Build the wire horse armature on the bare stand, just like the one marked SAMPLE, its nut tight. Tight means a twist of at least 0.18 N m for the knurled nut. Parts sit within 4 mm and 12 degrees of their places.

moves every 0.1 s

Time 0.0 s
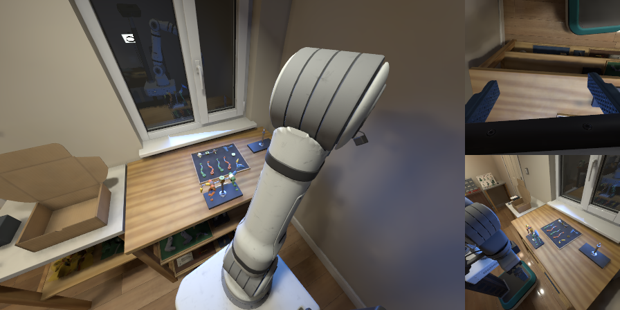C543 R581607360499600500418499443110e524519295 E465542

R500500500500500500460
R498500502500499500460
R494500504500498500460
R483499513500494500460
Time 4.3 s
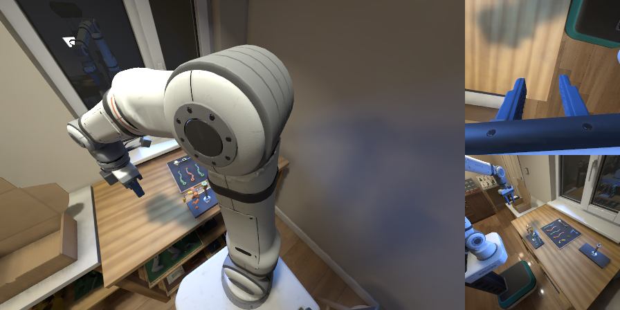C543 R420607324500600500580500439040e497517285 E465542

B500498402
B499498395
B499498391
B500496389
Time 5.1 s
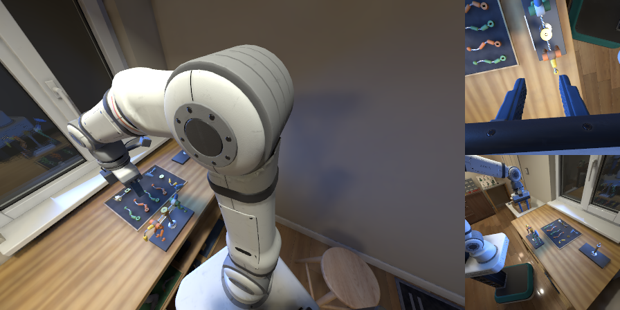C543 R420607324500600500580500439040e497517283 E465542

B498497377
B501492381
B505488394
B500495405
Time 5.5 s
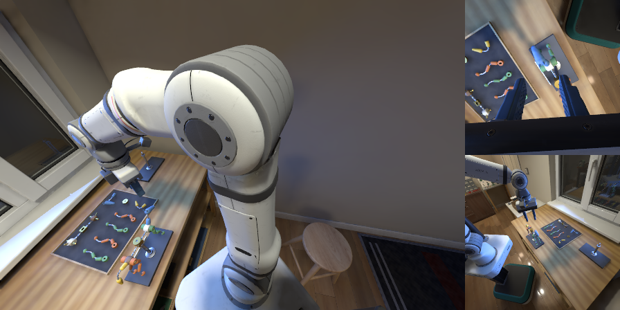C543 R420608324500600499580500439040e497517281 E465542

B500494404
R500499496 B501488415
B499490417
B497492415
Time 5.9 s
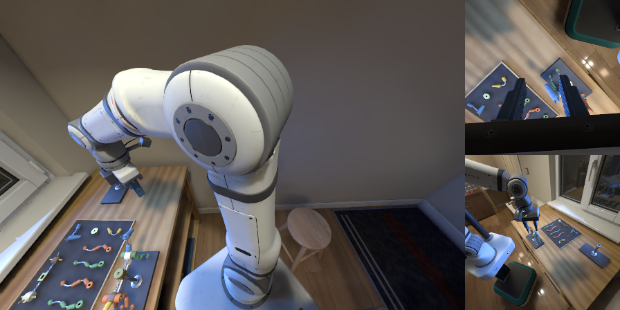C543 R420607325500600500580500439040e498517285 E465542

B501486427
B499486434
B496489438
B497486444
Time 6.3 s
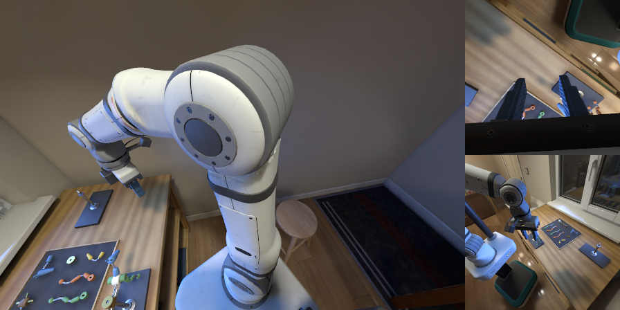C542 R421607325500600501580500439040e498517286 E465542

R501500502 B498484452
B497485459
B496485468
B496483478
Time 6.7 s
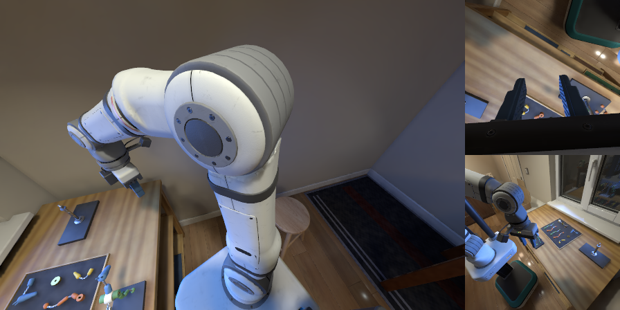C543 R420607325500600500580500439040e498517285 E465542

R501500501
R498500498
R499500498
hold
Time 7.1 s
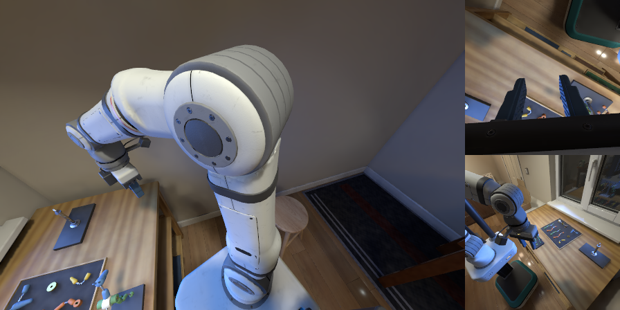C543 R420607324500600500580500439040e498517284 E465542

hold
hold
hold
B500500500
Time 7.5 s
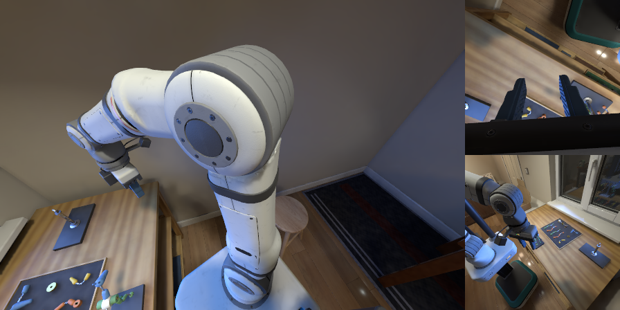C543 R420607324500600500580500439040e498517285 E465542

B503500500
B508500500
B518500500
B528500502
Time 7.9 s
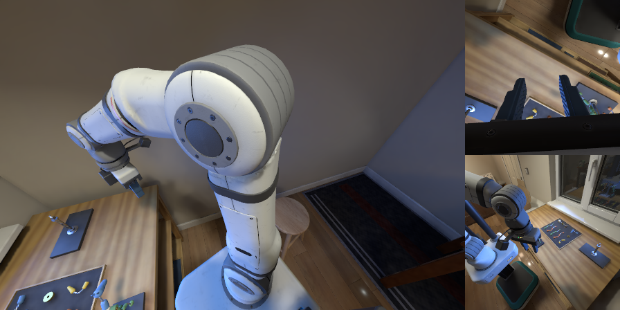C543 R420607324500600500580501439040e498517284 E465542

B536501504
B541501504
B543502503
B541502502
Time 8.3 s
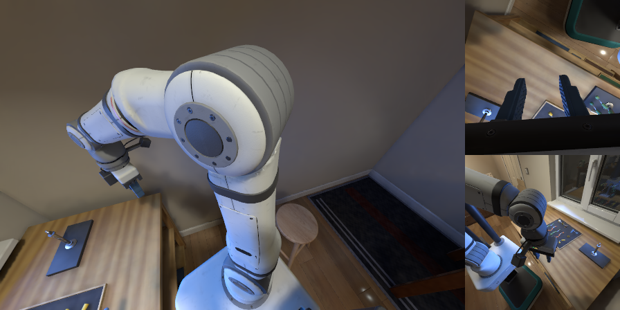C543 R420607324500600500580500439040e499517283 E465542

B536502501
B529502501
B519502501
hold
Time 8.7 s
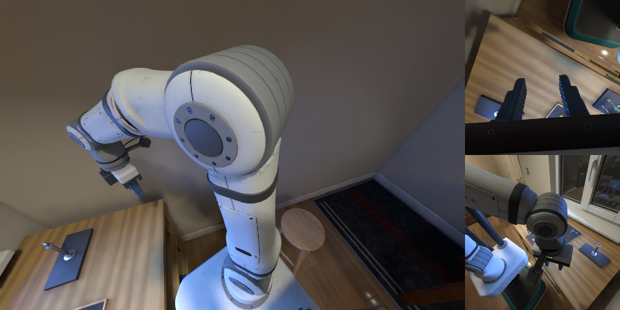C543 R420607324500600500580500439040e498517284 E465542

hold
hold
hold
hold
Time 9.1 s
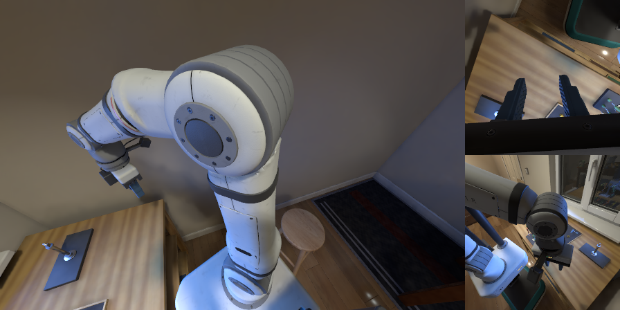C543 R420607324500600500580500439040e498517284 E465542

hold
B500500500 E502500
E516501
E541502
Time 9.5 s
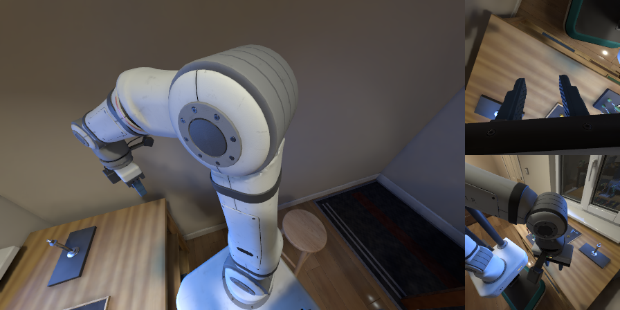C543 R424607327500600500577500437040e500517284 E467542

E572504
E602506
E628508
E647509
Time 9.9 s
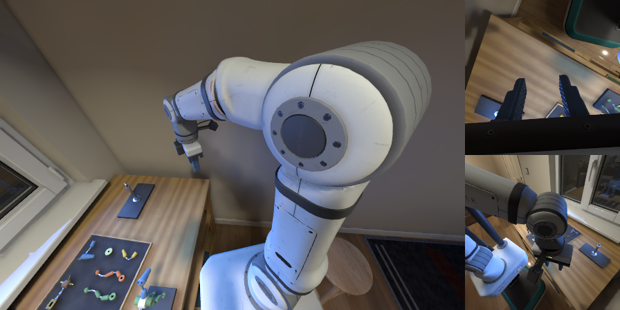C544 R473607349500600500542500409040e523517278 E493544

E657509
E658509
E650509
E633508
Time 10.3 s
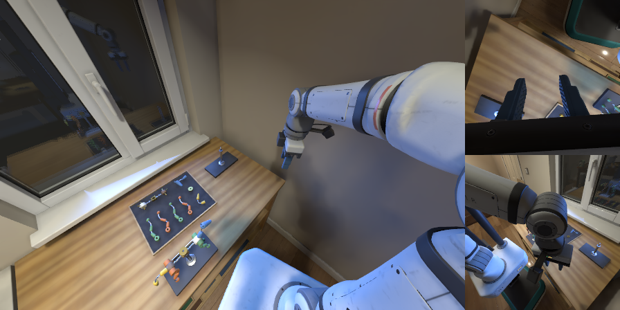C547 R553606339500600500476500403040e548516252 E532546

E609506
E578504
E545502
hold
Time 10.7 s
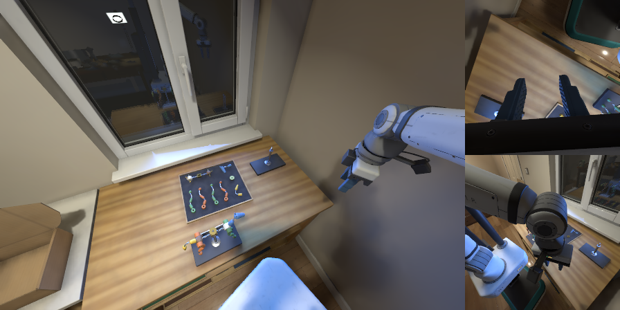C548 R586606315500600500446500416040e553516235 E551547

hold
hold
hold
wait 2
R494502504500498500500
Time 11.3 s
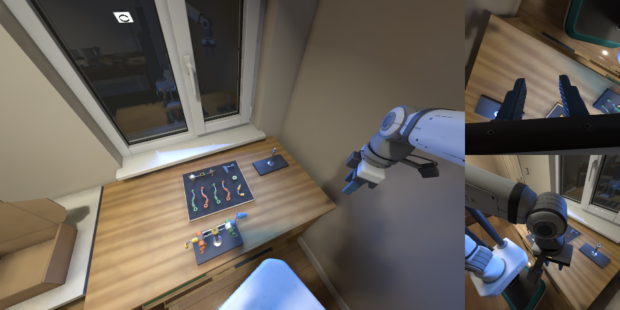C548 R587606314500600500445500417040e553516234 E552547

R486504509499496500500
R469510519497491501500
R453515528496487501500
R442518533496485501500
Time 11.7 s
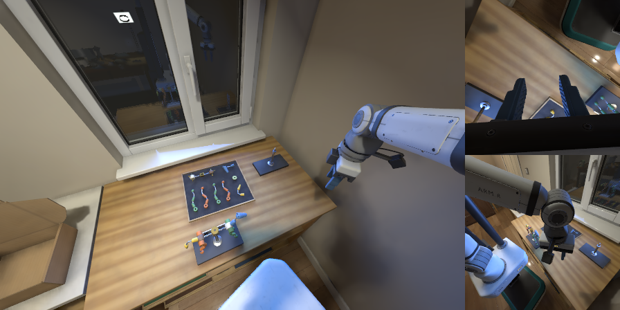C548 R574610322500600496456497410040e552517241 E552547

R437519532496484501500
R436519531496484501500
R436518532496485501500
R436518533497486501500
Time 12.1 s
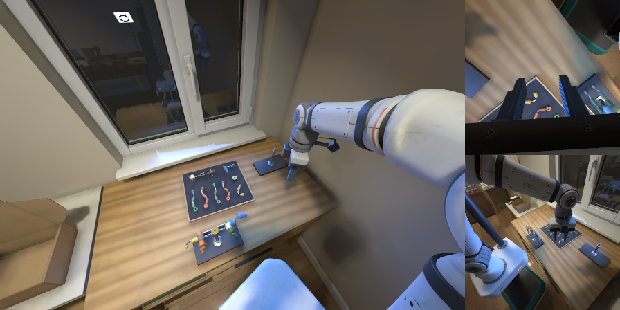C548 R547618335501599490478490403040e547521257 E552547

R437519534498486501500
R437519534498487501500
R437519535499488501500
R437520535501488502500
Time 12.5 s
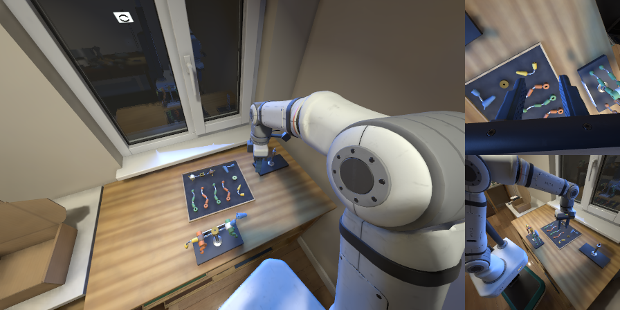C548 R520626350503599487497487401040e536531275 E552547

R438521535503488502500
R438522535504489502500
R437523534505489503500
R437525533506489503500
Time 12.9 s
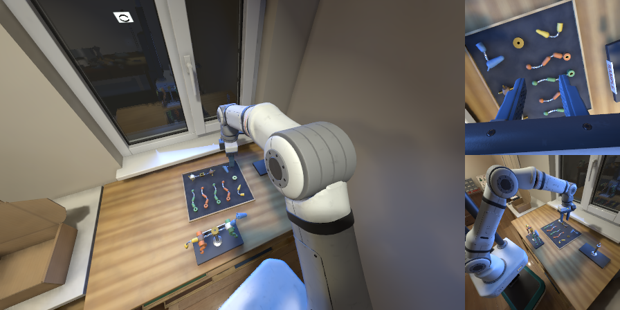C548 R493635365502600492515491402040e522545289 E552547

R437527532507490503500
R438531530508490504500
R441536527508490504500
R451543522508492504500
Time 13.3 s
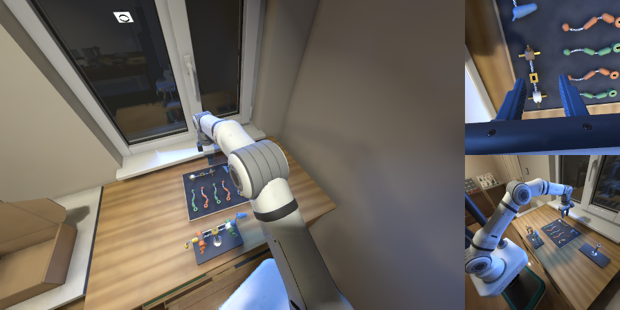C548 R466648378499600502530502405040e508563298 E552547

R463548517507494504500
R480537510
R493522504502499501500
R499509501
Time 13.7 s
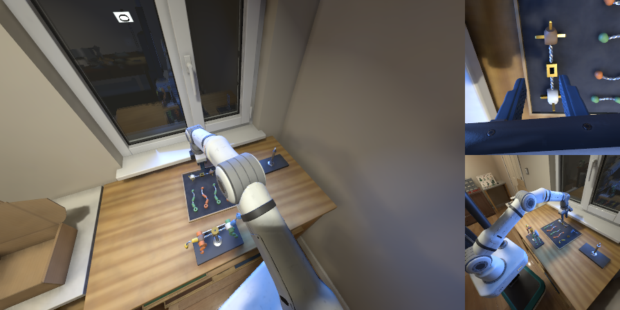C548 R456664383496600507535509407040e502576302 E552547

R500503501
hold
R501500500
hold
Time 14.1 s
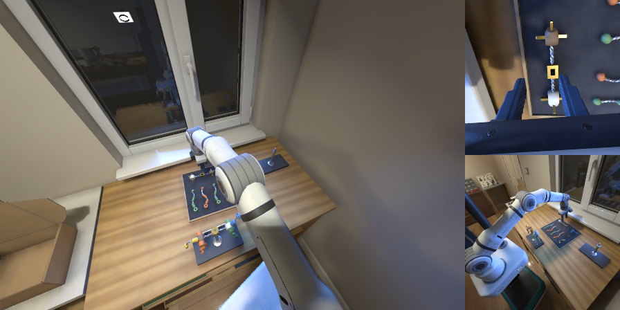C548 R456665383495600508535509407040e502576302 E552547

hold
R500502500
R499505499
R498511496500501500500
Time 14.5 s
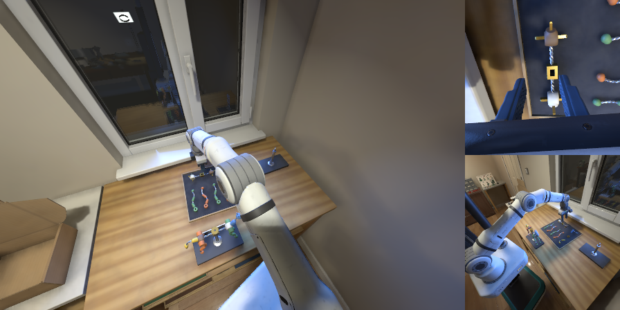C548 R456666383495600508535509407040e502576303 E552547

R497516494
R497518493500501501500
R498517494500502501500
R498513496
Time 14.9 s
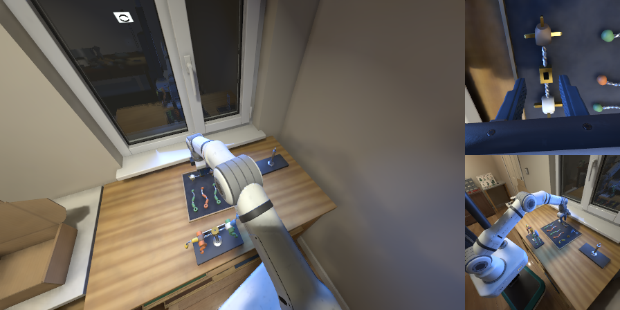C548 R455673380495600508533509406040e501577302 E552547

R499509498
R500509499
R500511500
R500513500
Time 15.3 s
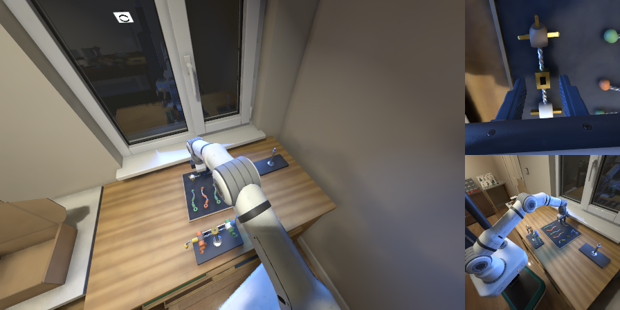C548 R454678380495600508533509406040e500580303 E552547

R500513500
R500508499
R500504500
hold
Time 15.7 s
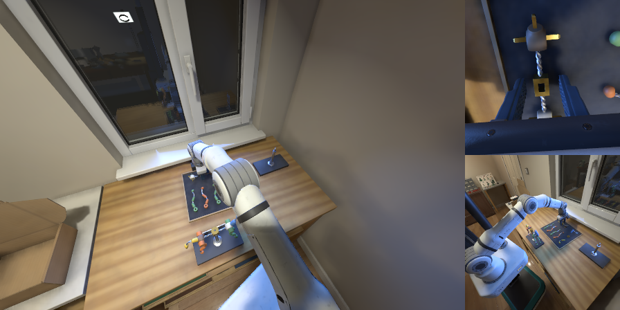C548 R454682380495600508533509406040e500582304 E552547

hold
hold
R500500500500500500460
hold
hold
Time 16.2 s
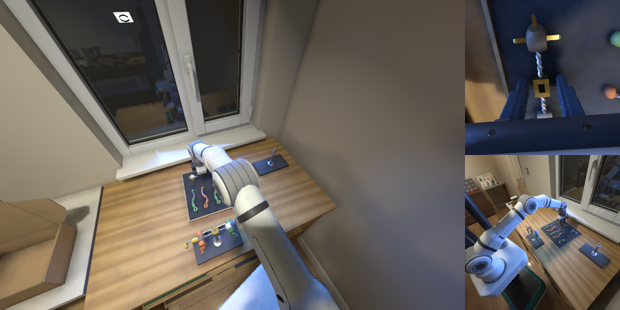C548 R454682380495600508533509406030e500582304 E552547

hold
hold
hold
R500499500
R500497500
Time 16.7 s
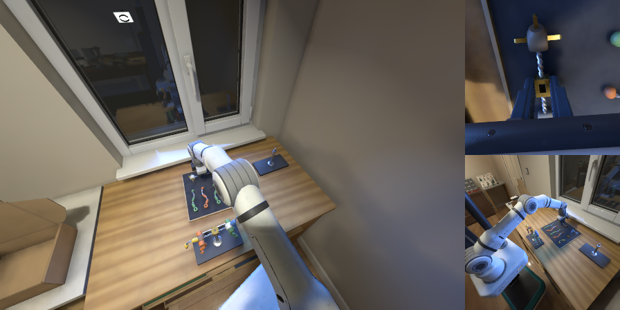C548 R454682380495600508533509406017e500582304 E552547

R501492500
R505476501
R513460503499500499500
R532452508498500497500
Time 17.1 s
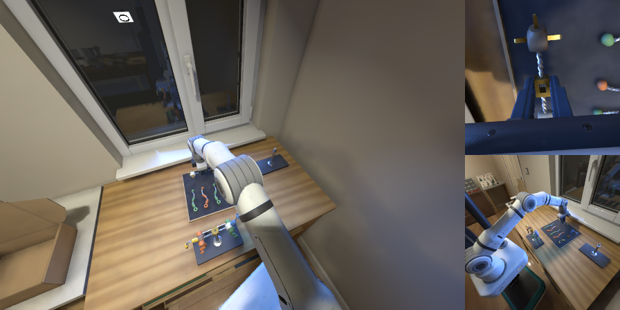C548 R457672380495600508533509406017e502576302 E552547

R549453512497500497500
R560457513496500497500
R564461511495500497500
R566465510496499497500
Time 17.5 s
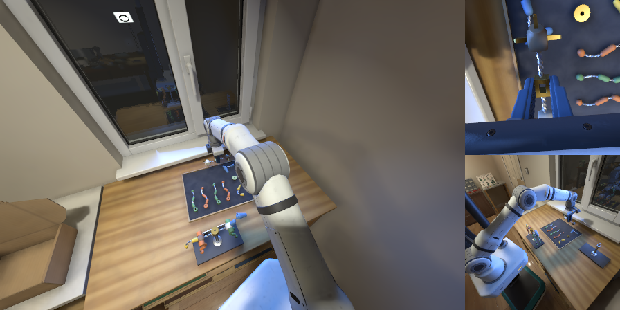C548 R481653385499600502533502406017e515565303 E552547

R567466509496498498500
R567467508496497499500
R567468508497496500500
R568472508499496501500
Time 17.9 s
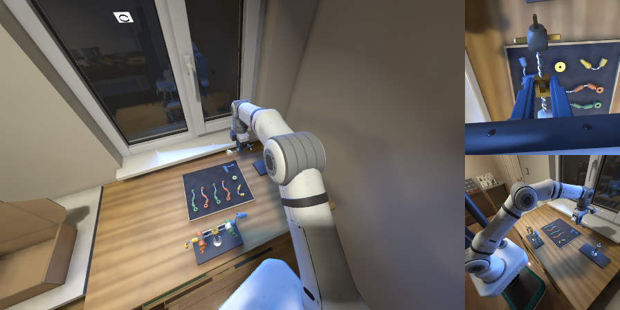C548 R510639389500600497537497407017e530558303 E552547

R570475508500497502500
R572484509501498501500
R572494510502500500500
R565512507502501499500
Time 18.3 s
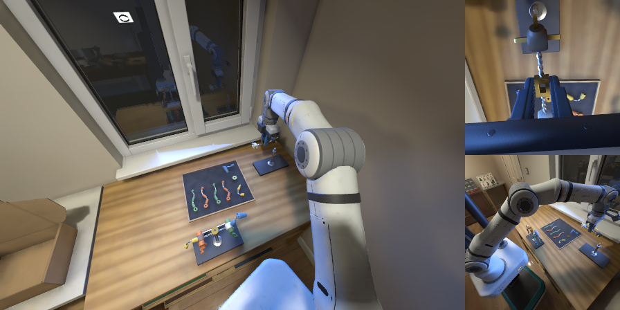C548 R541632393498600499540499408017e545555303 E552547

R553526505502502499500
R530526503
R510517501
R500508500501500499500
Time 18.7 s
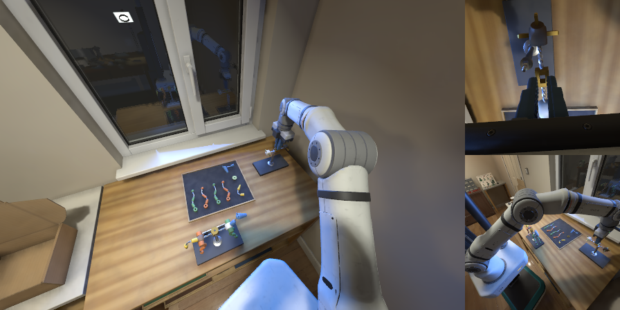C548 R556642394499600500538501408004e552559305 E552547

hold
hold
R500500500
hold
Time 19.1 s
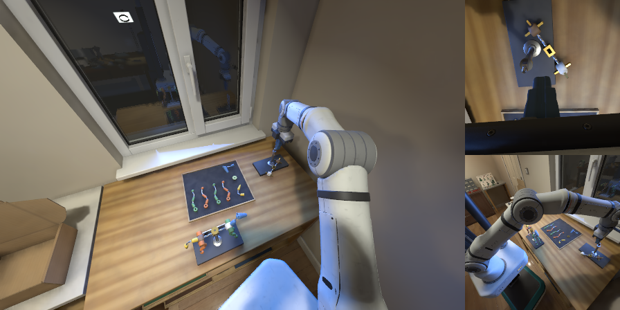C548 R556642394499600501539501408000e552558305 E552547

R500500500500500500530
R499498498501497498500
R498496494503492496500
R494501488509480491500
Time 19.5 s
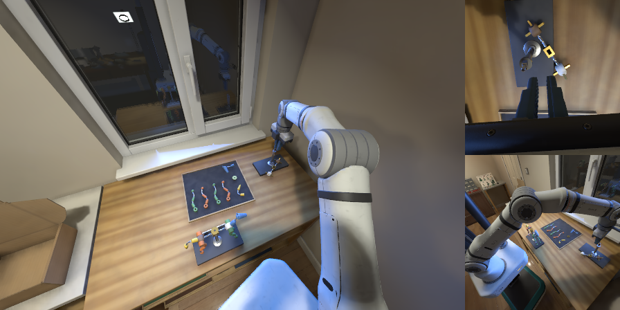C548 R556642393502600503544502410015e551556303 E552547

R490513482515466486500
R493536483514467487500
R503560488509477490500
R508559497504487494500
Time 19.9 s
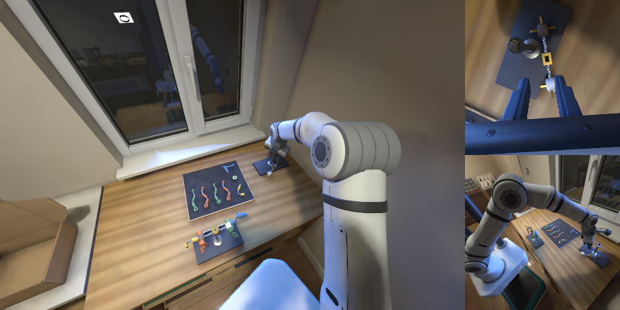C547 R555657387514596525578505437030e547548297 E552547

R506536501502495498500
R502514501
R501505501
hold
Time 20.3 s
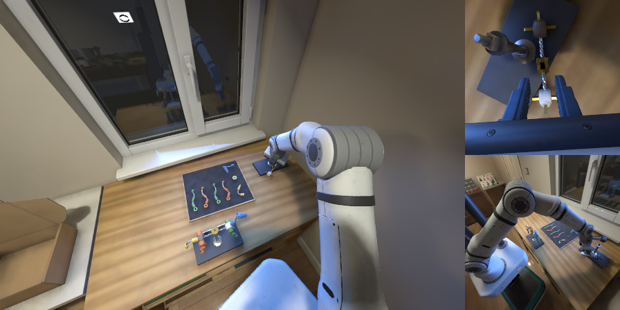C548 R556667387515595527581504441030e548552300 E552547

hold
hold
R500500500
hold
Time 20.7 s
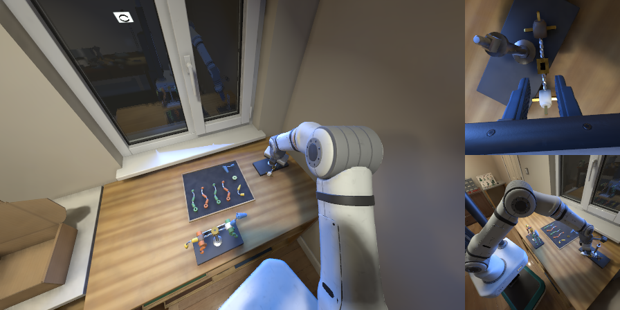C548 R556668387515595527580504441030e548553301 E552547

R501503501
R501506502
R502512504499500500500
R504517505
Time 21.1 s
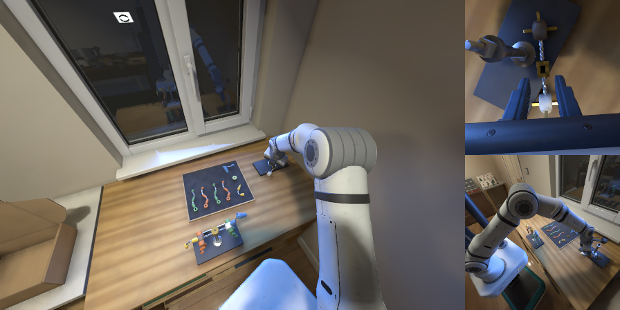C548 R557671389515595526580504441030e548555302 E552547

R505519505499500499500
R504517505
R502514504
R502513503
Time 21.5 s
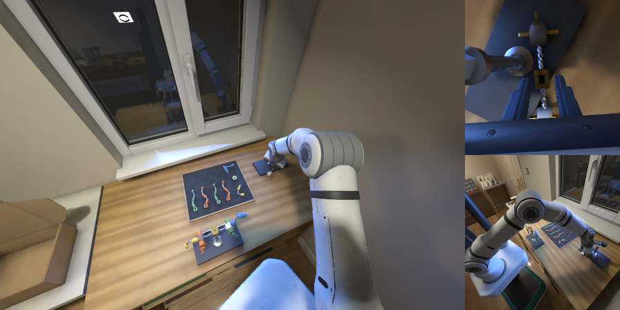C548 R558679391515595525580503441030e549561306 E552547

R502509502
R501505502
hold
hold
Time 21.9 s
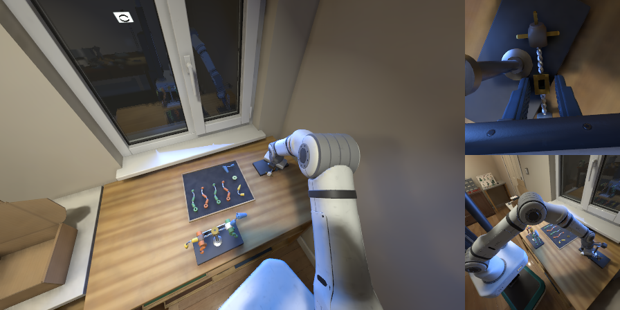C548 R559681391515595526580503441030e549563308 E552547

hold
R500500500500500500470
hold
hold
hold
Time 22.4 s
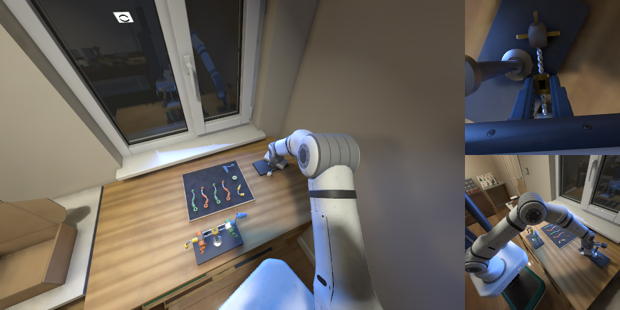C548 R559681392515595526580503441018e549563308 E552547

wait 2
R500499499
R499496499
R500489497500501500500
R502474492499503500500
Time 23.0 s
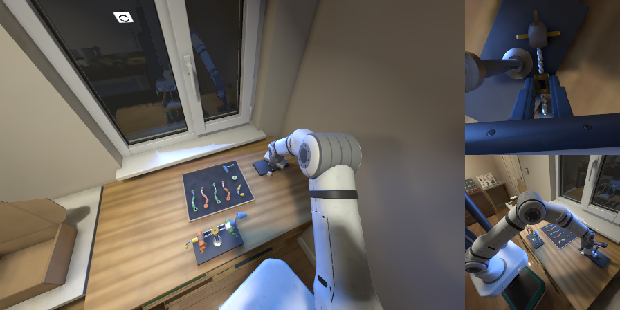C548 R559679391516595525580503440017e549561307 E552547

R509457487497509501500
R522442483495519501500
R529432486494527501500
R518425497496528501500
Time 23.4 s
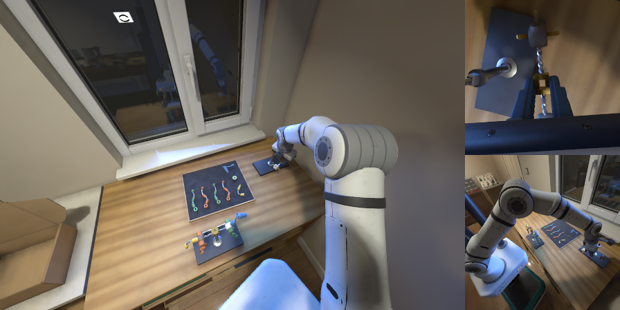C548 R566656385519597516562500422017e551549298 E552547

R498433510499525501500
R472465521502517502500
R461497525503509502500
R473514516502504501500
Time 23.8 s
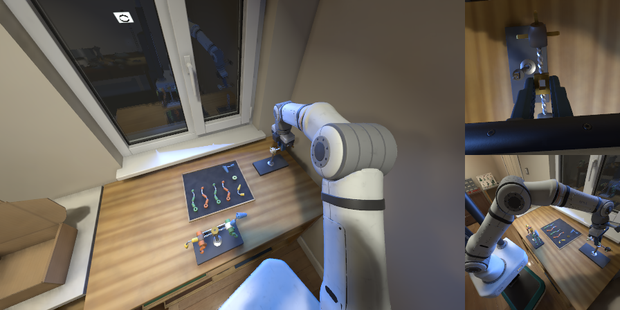C548 R558639392520597511540502408017e547550298 E552547

R490514505
R499507500
hold
R499501500
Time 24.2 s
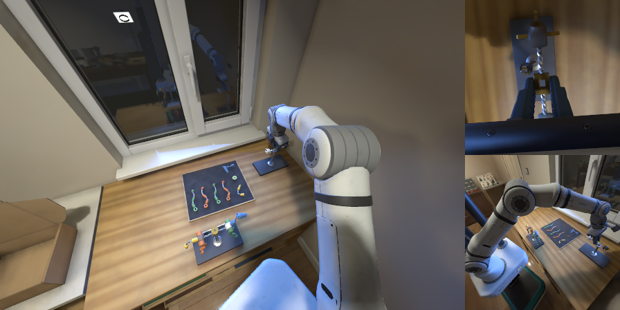C548 R556643393520597512539504408017e546552300 E552547

hold
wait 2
R501500501
R501500504
R500500505
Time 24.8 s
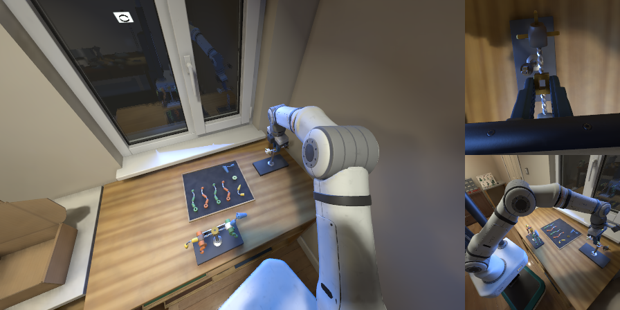C548 R556643394520597512539503408017e546553301 E552547

R500499505
R500499505
R501500505499500500500
R501500506
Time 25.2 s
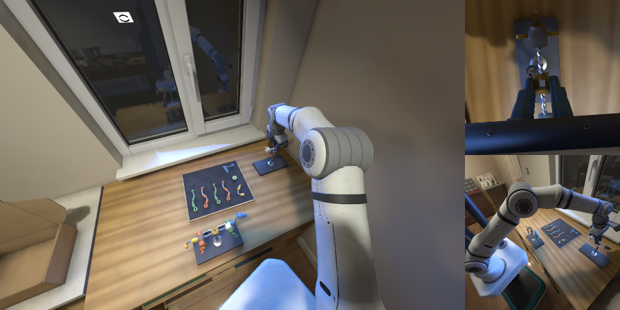C548 R556643396520597511539503408017e546555303 E552547

R500500506499500499500
R500500505499500499500
R500501505
R500502505499500500500
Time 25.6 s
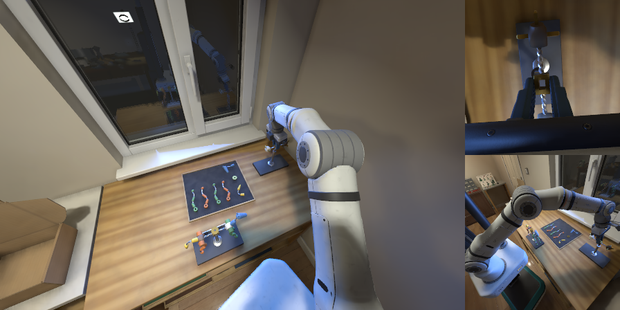C548 R556644399521597510539501408017e546558305 E552547

R500502504
R500503503
R501503503
R501504502
